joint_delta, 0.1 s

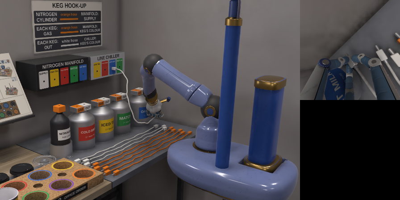R joints -8 58 -44 94 -4 10 -116, 588 -352 66, 25 -66 -71, -24 67 -70, 10, tips 0 -11 143, 14 5 145, -12 5 145. Torso joints 582. Base. Camera -568 1346 702, 56 -79 -26, -81 -58 2

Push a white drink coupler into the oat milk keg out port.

R500500500500500500500490t500505498i480496489m520495489
